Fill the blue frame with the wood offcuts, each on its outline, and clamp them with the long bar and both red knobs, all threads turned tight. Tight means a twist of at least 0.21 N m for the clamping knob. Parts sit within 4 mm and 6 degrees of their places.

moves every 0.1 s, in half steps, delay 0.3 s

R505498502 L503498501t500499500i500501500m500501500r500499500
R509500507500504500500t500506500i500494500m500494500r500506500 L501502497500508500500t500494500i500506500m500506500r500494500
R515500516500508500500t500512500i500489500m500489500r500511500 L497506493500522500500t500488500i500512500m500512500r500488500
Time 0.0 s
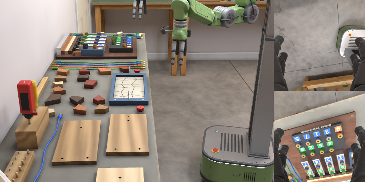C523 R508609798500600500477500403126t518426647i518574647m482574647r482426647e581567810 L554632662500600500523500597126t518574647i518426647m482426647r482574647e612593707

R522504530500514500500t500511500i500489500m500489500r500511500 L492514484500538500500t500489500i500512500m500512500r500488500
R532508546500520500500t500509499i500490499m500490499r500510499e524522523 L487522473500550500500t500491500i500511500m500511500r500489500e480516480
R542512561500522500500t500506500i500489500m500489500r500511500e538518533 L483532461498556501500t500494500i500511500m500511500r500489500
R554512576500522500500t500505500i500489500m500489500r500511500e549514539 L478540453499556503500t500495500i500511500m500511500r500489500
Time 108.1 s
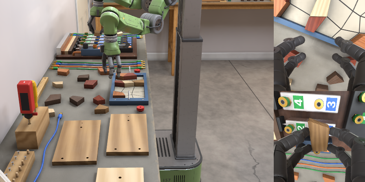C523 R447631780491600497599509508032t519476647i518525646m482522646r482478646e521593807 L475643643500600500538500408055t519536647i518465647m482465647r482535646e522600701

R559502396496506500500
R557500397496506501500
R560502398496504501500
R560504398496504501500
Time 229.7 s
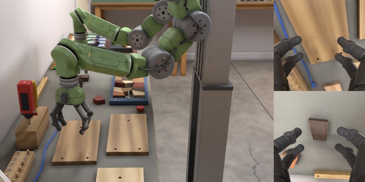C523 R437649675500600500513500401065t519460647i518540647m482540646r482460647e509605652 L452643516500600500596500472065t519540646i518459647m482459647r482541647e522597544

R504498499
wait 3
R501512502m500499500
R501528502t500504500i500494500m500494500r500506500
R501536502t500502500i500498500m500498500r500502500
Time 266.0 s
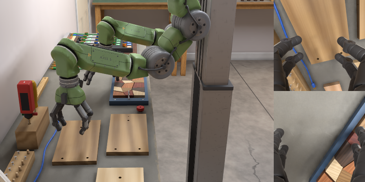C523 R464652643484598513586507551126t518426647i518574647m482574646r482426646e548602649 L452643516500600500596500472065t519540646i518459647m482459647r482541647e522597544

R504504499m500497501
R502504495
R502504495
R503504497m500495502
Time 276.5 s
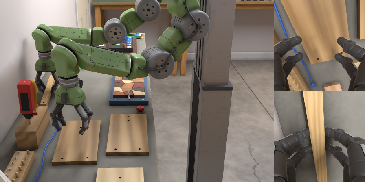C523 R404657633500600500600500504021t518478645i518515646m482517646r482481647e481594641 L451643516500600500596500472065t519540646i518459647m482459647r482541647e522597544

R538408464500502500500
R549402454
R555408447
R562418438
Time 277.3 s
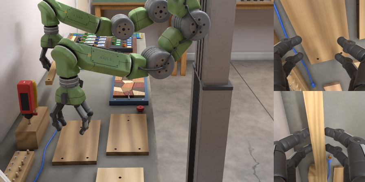C523 R419625618499600500600501503021t518478645i518515646m482517646r482481647e492587635 L452643516500600500596500472065t519540646i518459647m482459647r482541647e522597544

R547486454
R533490468
R521494481499502498500
R511496494
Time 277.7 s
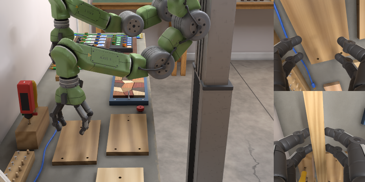C523 R432618605499600500600501502021t518478645i518515646m482517646r482481647e499584632 L452643516500600500596500472065t519540646i518459647m482459647r482541647e522597544

R506498500499500498500
R503498501
hold
hold
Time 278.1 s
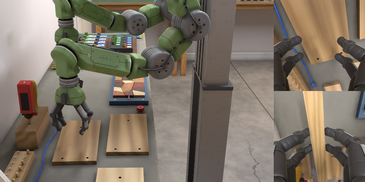C523 R436617601500600500600500501021t518478645i518515646m482517646r482481647e501583632 L451643516500600500596500472065t519540646i518459647m482459647r482541647e522597544

B495496500
B486490500
B476483500
B467477500
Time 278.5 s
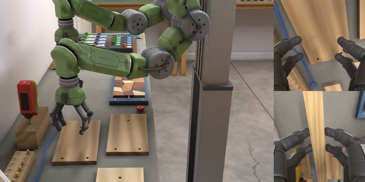C523 R436617601500600500600500501021t518478645i518515646m482517646r482481647e501582633 L452643516500600500596500472065t519540646i518459647m482459647r482541647e523597544

B460471500
B454466500
B450463500
B447462499
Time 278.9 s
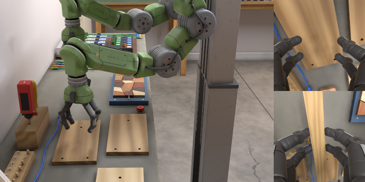C523 R447617609500600500600500501021t518478645i518515646m482517646r482481647e515582642 L463644524500600500596500472065t519540646i518459647m482459647r482541647e537597554

B447462499
B450464500
B453466500
B459470500
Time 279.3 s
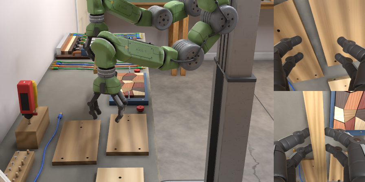C523 R469617626500600500600500501021t518478645i518515646m482517646r482481647e537582659 L485643541500600500596500472065t519540646i518459647m482459647r482541647e558597570

B466475500
Rt500508497r500522490 B474481500
B483488500
B492495500
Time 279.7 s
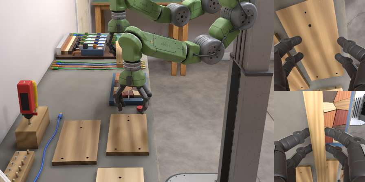C523 R491617642500600500600500501021t518478645i518515646m482517646r482481647e555583672 L506643557499600500596500472065t519540646i518459647m482459647r482541647e576597584

hold
hold
hold
hold
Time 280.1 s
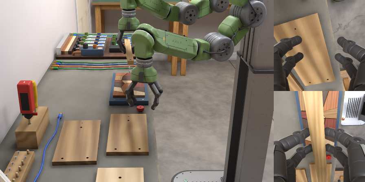C523 R495617645500600500600500501021t518478645i518515646m482517646r482481646e559583675 L511643560499600500596500472065t519540646i518459647m482459647r482541647e581597587

hold
hold
hold
hold
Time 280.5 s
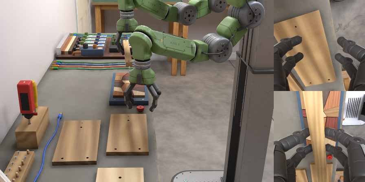C523 R494617644500600500600500501021t518478645i518515646m482517646r482481646e559582675 L510644559500600500596500472065t519540646i518459647m482459647r482541647e581597587

hold
R502508499
R503520501
R503536503e505520502
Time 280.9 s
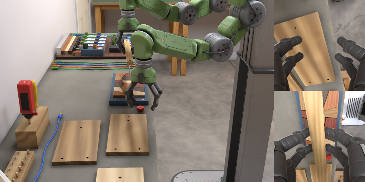C523 R495617644500600500600500501021t518478645i518515646m482517646r482481646e559583675 L510643560500600500596500472065t519540646i518459647m482459647r482541647e581597587

R503550503e510520505
R505570502e513530506 Le497500499
R503580501
R503572501
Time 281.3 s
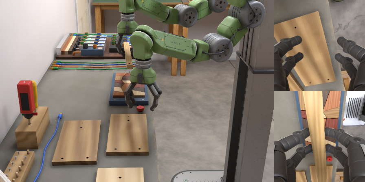C523 R495623644500600500600500501021t518478645i518515646m482517646r482481646e561586676 L510643559500600500596500472065t519540646i518459647m482459647r482541647e581597587

R502556499
R503538501
R503522501
hold
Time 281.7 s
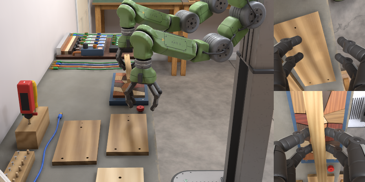C523 R495641644501600500600499501021t518478645i518515646m482517646r482481646e562594677 L510643559500600500596500472065t519540646i518459647m482459647r482541647e581597587

R503500501
hold
hold
hold
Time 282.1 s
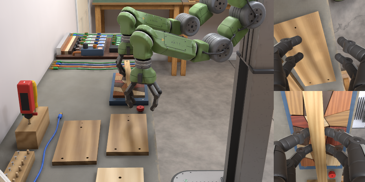C523 R495644644500600500600500501021t518478645i518515646m482517646r482481646e563596677 L510643559500600500596500472065t519540646i518459647m482459647r482541647e581597587

hold
R503498503
hold
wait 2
R503498501500504500500
